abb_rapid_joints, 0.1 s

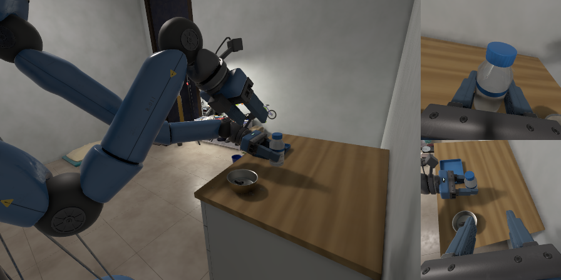R joints -26 34 108 -1 -98 161, 634 48 252, 62 29 -73, 62 -75 23, 54. L joints 14 36 48 76 -59 93, 771 193 74, 67 -70 -26, -72 -70 0, 48. Torso joints 525. Camera 501 -415 386, 7 93 -36, 99 -11 -8
T_ROB_R: MoveAbsJ [-25.7,34.1,107.5,-0.6,-98.2,161.0], vmax, fine, tool0;
T_ROB_R: g_MoveTo 53.7;
T_ROB_L: MoveAbsJ [13.8,36.2,48.4,76.0,-59.5,92.7], vmax, fine, tool0;
T_ROB_L: g_MoveTo 47.5;
Set_torso [525.3];

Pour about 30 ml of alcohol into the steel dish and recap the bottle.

T_ROB_R: MoveAbsJ [-24.9,31.3,111.0,-0.3,-94.6,160.2], vmax, fine, tool0;
T_ROB_L: MoveAbsJ [13.7,37.6,42.0,78.9,-58.0,87.2], vmax, fine, tool0;
T_ROB_L: g_MoveTo 41.8;
